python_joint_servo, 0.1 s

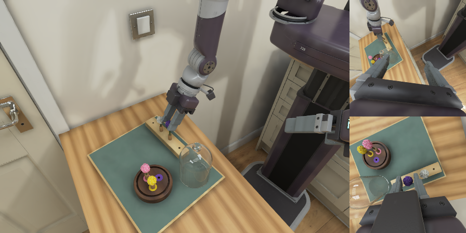R joints 15 33 59 82 0 -22 0, 464 -294 115, 46 -12 -88, -25 -97 0, 33. L joints 2 34 10 114 54 53 -7, 375 52 300, -20 -65 -73, -69 62 -37, 94. Torso joints 930. Camera 778 92 651, -46 -53 -71, -75 67 -1
right.servo_j([0.255, 0.568, 1.034, 1.427, -0.003, -0.390, -0.001])
right.gripper.move(0.033)
left.servo_j([0.027, 0.600, 0.173, 1.997, 0.948, 0.922, -0.123])
left.gripper.move(0.094)
torso.move(0.930)

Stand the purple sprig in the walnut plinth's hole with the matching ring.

right.servo_j([0.252, 0.574, 1.037, 1.421, 0.011, -0.401, -0.013])
right.gripper.move(0.031)
left.servo_j([0.027, 0.599, 0.173, 1.998, 0.948, 0.922, -0.124])
